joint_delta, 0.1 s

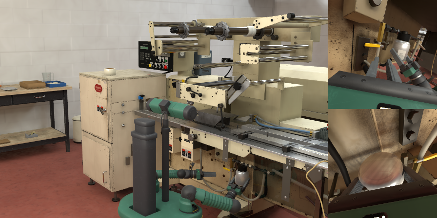R joints 42 107 68 91 -65 -73 -50, 707 -131 515, 84 7 54, -8 100 0, 97. L joints 70 108 84 119 10 -8 62, 617 74 507, 74 -67 0, -67 -74 0, 24. Torso joints 98. Base. Camera -1600 -1816 1622, 65 73 -20, 75 -66 0

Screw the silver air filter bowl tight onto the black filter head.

R531449452478406563693491 L500499500501501499501500 B500500500
